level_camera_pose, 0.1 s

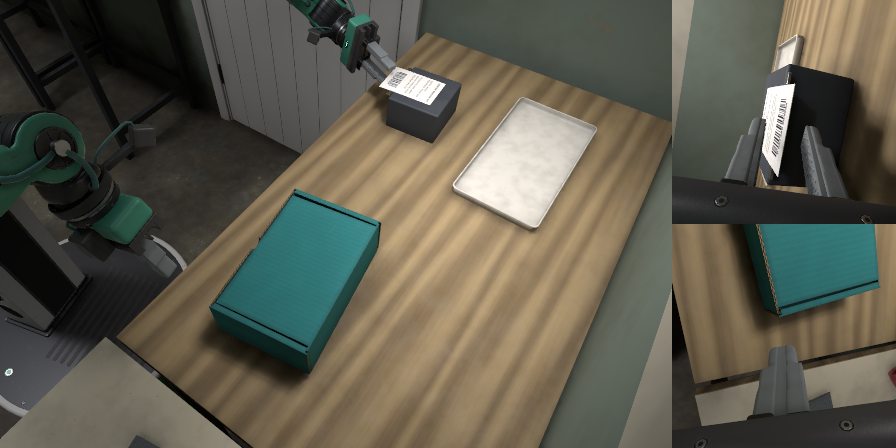R -223 535 329, 35 93 -7, 82 -34 -46, 0. L 101 644 866, 59 18 -78, -18 98 9, 30. Base. Camera 1502, -1 81 59, 100 1 0
R444634332535593493582466454000 L525661467559518422482598509030 B500500500

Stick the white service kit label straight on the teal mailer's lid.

L527662464559518422482598510031
